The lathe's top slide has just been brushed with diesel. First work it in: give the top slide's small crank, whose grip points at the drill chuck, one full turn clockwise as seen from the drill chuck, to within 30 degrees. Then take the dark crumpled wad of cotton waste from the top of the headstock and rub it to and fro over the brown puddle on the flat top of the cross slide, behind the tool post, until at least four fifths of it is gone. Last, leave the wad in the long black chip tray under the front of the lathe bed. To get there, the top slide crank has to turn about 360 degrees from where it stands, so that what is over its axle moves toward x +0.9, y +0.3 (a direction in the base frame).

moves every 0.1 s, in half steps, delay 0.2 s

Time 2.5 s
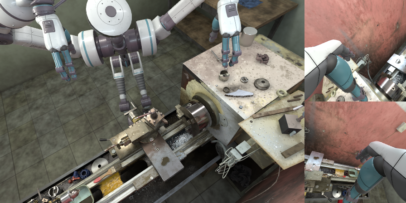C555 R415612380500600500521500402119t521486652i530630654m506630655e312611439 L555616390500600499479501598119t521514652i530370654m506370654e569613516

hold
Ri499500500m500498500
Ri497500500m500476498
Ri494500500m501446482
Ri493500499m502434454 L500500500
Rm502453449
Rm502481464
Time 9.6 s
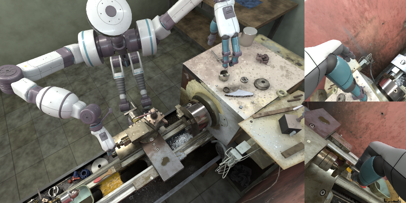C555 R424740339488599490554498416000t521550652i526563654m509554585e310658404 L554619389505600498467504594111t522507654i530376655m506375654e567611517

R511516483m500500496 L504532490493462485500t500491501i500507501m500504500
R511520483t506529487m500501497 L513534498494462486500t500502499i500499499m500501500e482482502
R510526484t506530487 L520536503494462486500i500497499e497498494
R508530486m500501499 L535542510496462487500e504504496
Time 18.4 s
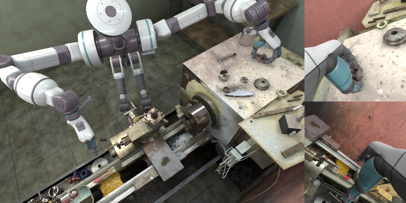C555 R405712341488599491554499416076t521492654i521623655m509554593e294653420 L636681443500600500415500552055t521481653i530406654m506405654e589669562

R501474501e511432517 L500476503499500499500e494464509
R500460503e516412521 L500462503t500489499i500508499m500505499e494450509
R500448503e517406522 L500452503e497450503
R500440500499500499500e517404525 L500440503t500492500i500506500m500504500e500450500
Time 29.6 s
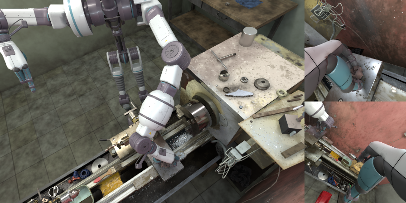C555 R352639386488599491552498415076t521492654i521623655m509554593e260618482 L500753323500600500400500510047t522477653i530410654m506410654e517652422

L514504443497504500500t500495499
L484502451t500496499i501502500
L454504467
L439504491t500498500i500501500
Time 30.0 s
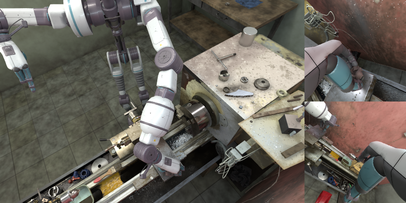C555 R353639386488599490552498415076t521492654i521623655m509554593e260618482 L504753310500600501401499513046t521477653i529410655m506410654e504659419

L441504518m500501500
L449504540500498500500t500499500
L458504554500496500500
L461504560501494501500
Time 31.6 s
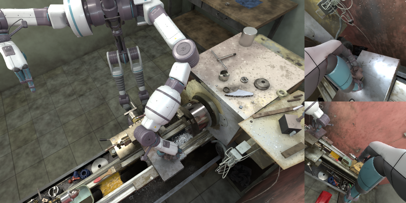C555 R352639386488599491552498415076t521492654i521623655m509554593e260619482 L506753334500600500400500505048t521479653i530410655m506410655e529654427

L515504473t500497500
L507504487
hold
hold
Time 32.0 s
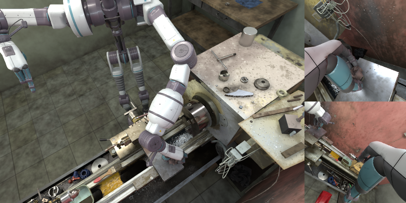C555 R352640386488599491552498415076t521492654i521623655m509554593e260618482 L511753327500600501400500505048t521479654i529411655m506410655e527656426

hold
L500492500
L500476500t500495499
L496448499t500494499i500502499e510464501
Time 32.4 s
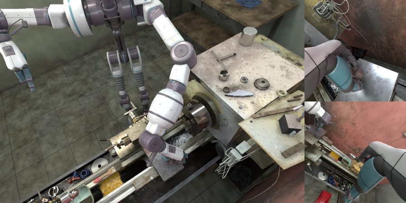C555 R352640386488599491552498415076t521492654i521623655m509554593e260618482 L511753327500600500400500505048t521479654i529410655m506410655e527656426

L489426500500502500500e510452501
L467410502500506500500i500503499e503444500
L445410502501510499500m500502499e494448497
L417422499501516499500e477454489
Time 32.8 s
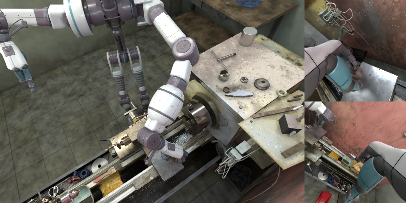C555 R353639386488599491552498415076t521492654i521623655m509554593e260619482 L510742327500600500400500506047t521477653i530410655m506409655e529650427

L398444498503520497500e463466483
L388458497501522496500e453472479
L385464497501522496500e446476478
L385468500501522496500e443482478
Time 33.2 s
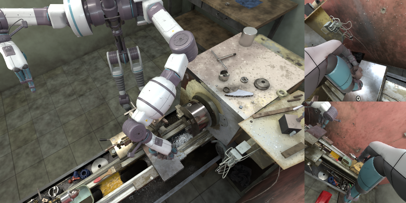C555 R353639386488599491552498415076t521492654i521623655m509554593e260618482 L493727327502600500402502518047t521477653i530410654m506410655e525641425

L384464498501522499500e440480481
L384468498501524499500e438482481
L384468498501524499500e436482482
L384470498501524496500e433484482
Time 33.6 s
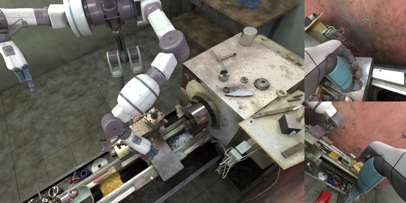C555 R352639386488599491552498415076t521492654i521623655m509554593e260618482 L470720327504600501405504532047t521477653i530410654m506410655e514636421

L384468498501522496500e429484484
L383474500501524496500e426488487
L381476501501526499500
L381482504503528497500e433520491
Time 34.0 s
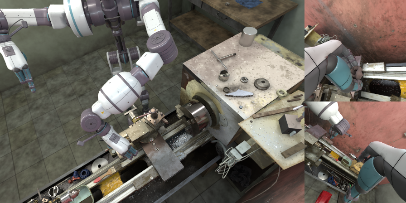C555 R352640386488599491552499415076t521492654i521623655m509554593e260618482 L447714327507600501412506547047t521477653i530410654m506410655e501633417

L383494505503530497500e439554488
L381508507503532494500e441578492
L383520508506534494500e441586495
L388534514507538493500e441586501
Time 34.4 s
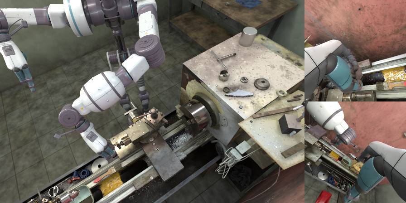C555 R352639386488599491552498415076t521492654i521623655m509554593e260618482 L423711327510599501423507564047t521477653i530410654m506410655e487636415

L398550518507540493500e445568502
L413566523507540493500e455564506
L427580526507538493500e463566509
L442598527510538493500e476582513
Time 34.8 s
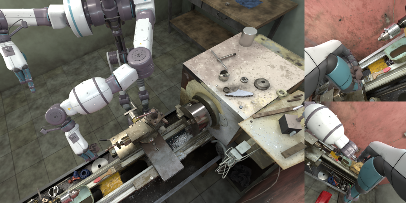C555 R352639386488599491552498415076t521492654i521623655m509554593e260618482 L402718330516599503443507582047t521477653i530410654m506410655e474652415

L454606527510538493500e483588517
L469616529510536493500e493600521
L479616530508534491500e499592524
L485616533508532491500e499594527
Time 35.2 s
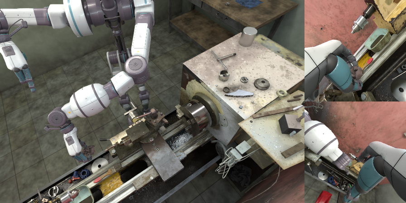C555 R352640386488599491552498415076t521492654i521623655m509554593e260618482 L390737336523597505466503594047t521477653i530410654m506410655e468666417

L486616531510532493500
L486620531510532493500e496580530
L486616528508532494500e493576533
L486618531508530494500e489574534
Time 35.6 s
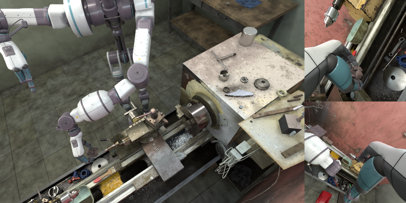C555 R352639386488599490552498415076t521492654i521623655m509554593e260618482 L387763342531595506491497600047t521477653i530410654m506410655e466687424

L490616530508530494500e488574538
L496618527507526493500e485568538
L503618523506520494500
L511606514503512497500e486560537
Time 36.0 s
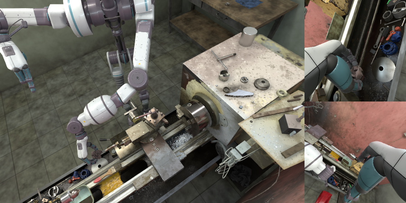C555 R352639386488599491552498415076t521492654i521623655m509554593e260618482 L385783348536593505509491599047t521477653i530410654m506410655e464698429

L520596508501506501500e490556538
L523584505e492544531
L521570501e490526521
L516554501
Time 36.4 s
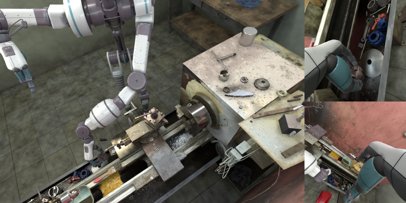C555 R352640386488599491552498415076t521492654i521623655m509554593e260618482 L388804351538592505517488598047t521477653i530410654m506410655e460710437

L511538503
L506516500
hold
hold
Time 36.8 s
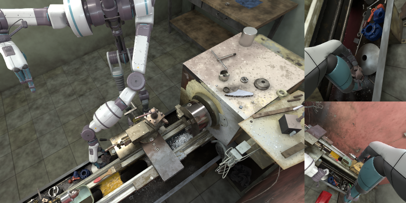C555 R352639386488599491552498415076t521492654i521623655m509554593e260618482 L391814351538592505517488598047t521477653i530410654m506410655e458715440

L500500500
hold
L500502500
L499506499
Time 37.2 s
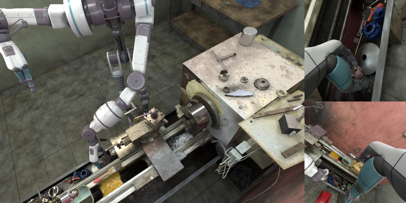C555 R352639386488599491552498415076t521492654i521623655m509554593e260618482 L391814351538592504517489598047t521477653i530410654m506410655e458715440

L499510499
L497510500
L499510501
L500510500
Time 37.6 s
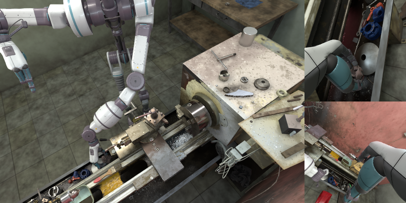C555 R352640386488599491552498415076t521492654i521623655m509554593e260618482 L391816351538592505517488598047t521477653i530410654m506410655e457715441

L501510499t501496500
L500508497
L500510500
L500510500
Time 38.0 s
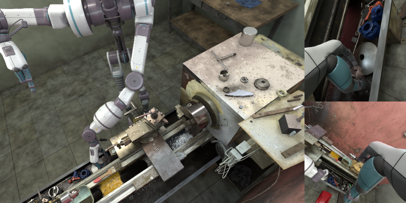C555 R352640386488599491552498415076t521492654i521623655m509554593e260618482 L391818351538592505517488598047t521477653i530410654m506410655e456716441

L500510500
L499508499
L500500500
hold
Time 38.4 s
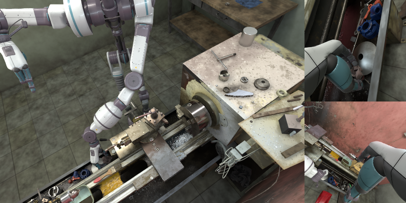C555 R352639386488599491552498415076t521492654i521623655m509554593e260618482 L391819350538592504517489598047t522477653i529410654m506410654e454716442

hold
hold
hold
hold
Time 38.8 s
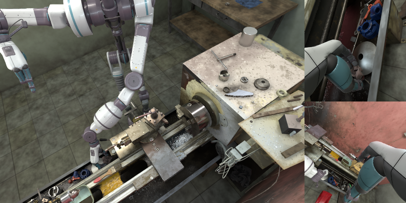C555 R352640386488599491552498415076t521492654i521623655m509554593e260618482 L391819350538592504517489598047t522477653i530410654m506410654e454716442

L497498500
Lt500498500i500501500m500501500
Lt500501500i500499500m500499500
L500498500
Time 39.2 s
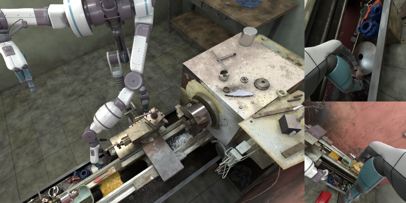C555 R352640386488599491552498415076t521492654i521623655m509554593e260618482 L390819350538592504517489598047t522477653i530410654m506410654e454716442

Lt500501500i500499500m500499500
L500496500t500501500i500499500m500499500
L499492499t500502500i500498500m500498500
L496486499t500506500i500494500m500493500
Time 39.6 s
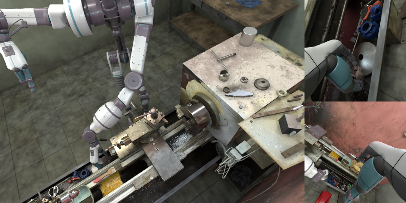C555 R352639386488599491552498415076t521492654i521623655m509554593e260618482 L390819350538592504517489598050t521479654i530409654m506409655e454716442

L492474500t500508500i500491500m500491500
L489462500t500509500i500489500m500489500
L486446497t500510500i500489500m500489500
L483436497i500491500m500491500
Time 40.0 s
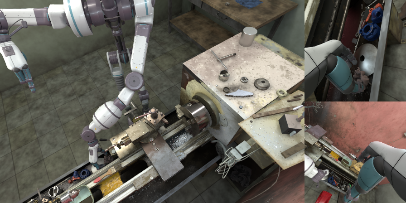C555 R352640386488599491552498415076t521492654i521623655m509554593e260618482 L389815350538592504517489598064t521486654i530401654m506400655e455715441

L477424500e513474479
L473416502e512468476
L472410506i500499500
L473414513501500499500
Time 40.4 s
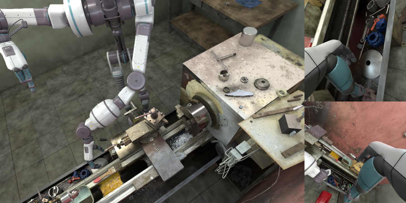C555 R352639386488599491552498415076t521492654i521623655m509554593e260618482 L385799350538593504517489598083t521494654i530391655m506390655e459710437

L476420519
L479428519
L483444517e506480486
L486456514
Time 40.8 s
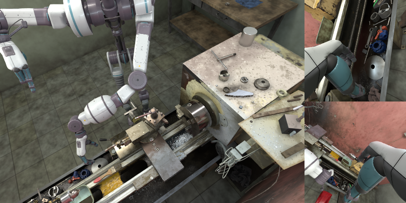C555 R352640386488599491552498415076t521492654i521623655m509554593e260618482 L380785353538592504517489598084t521494654i530390655m506390655e461707434

L490470510
L493480507
L496490504
hold
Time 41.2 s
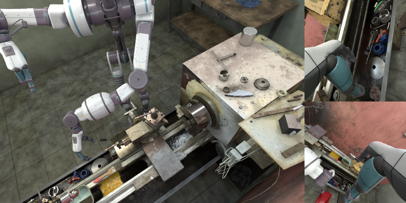C555 R352640386488599491552498415076t521492654i521623655m509554593e260618482 L378776355538592504517489598084t521494654i530390655m506390655e463704432

hold
hold
L501508499i500502500m500502500
L503514497t500496500i500505500m500505500
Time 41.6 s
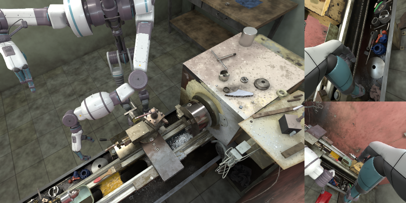C555 R352640386488599491552498415076t521492654i521623655m509554593e260618482 L377776356538592504517488598084t521494654i530390655m506390655e463704432

L507528493t500492500i500509500m500508500
L510538490t500490500i500510500m500510500
L514550489t500490500i500511500m500511500
L515558487t500490500i500511500m500511500
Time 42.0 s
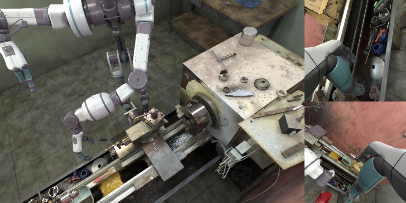C555 R352639386488599491552498415076t521492654i521623655m509554593e260618482 L378779355538592505517488598072t521489654i530397655m506396655e462704433

L517562486t500491500i500511500m500511500e490514510
L515564484t500491500i500511500m500511500e487512510
L515560484t500490500i500511500m500511500
L515562487t500489500i500511500m500511500
